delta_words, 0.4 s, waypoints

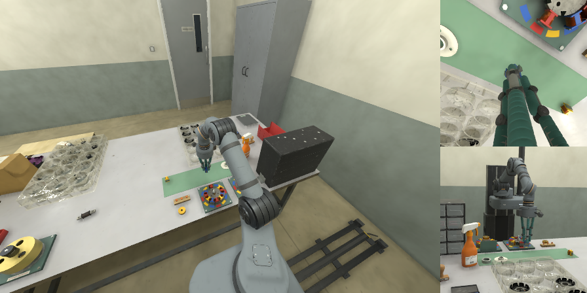R -92 728 655, -2 100 8, 9 8 -99, 22. Base. Camera 821, 0 64 77, 100 0 0

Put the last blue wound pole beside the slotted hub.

R right 50 down 4 near 82 tipnear 1 cw 11 close 22
